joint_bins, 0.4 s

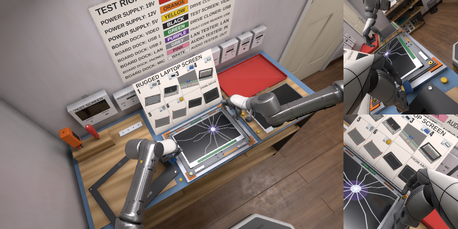R joints 77 54 -100 105 26 -42 95, 713 -126 861, 12 12 -99, 97 21 14, 27, tips 15 21 122, 17 81 123, 6 47 80, -11 43 71. L joints 54 56 -49 92 104 -69 -52, 650 235 861, 0 -1 -100, -1 100 -1, 7, tips 17 -34 123, 19 -67 124, 7 -49 68, -11 -46 60. Torso joints 679. Base. Camera 335 300 1726, 51 -17 -85, -46 -88 -10

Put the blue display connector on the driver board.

131 128 124 128 127 130 132 68 128 128 128 128 128 128 128 128 128 128 128 128 135 130 133 71 147 102 76 0 128 128 128 128 128 128 128 128 128 128 128 128 128 128 128 128
